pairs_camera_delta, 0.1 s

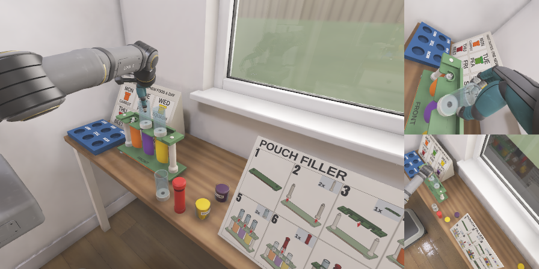R -213 -104 730, -3 87 50, -32 -48 82, 37, tips 12 12 104, 18 62 105, 4 62 106. Base. Camera 532, 4 -86 -51

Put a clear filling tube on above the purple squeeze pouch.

position x=+0 y=+2 z=+1 rotation rx=-0.5 ry=+28.0 rz=+16.6 grip=-15 thumb thumb_x=+2 thumb_y=+14 thumb_z=-3 index index_x=+0 index_y=-9 index_z=-1 middle middle_x=+0 middle_y=-6 middle_z=-1 | base forward=+0 left=+0 turn_left=+0.0
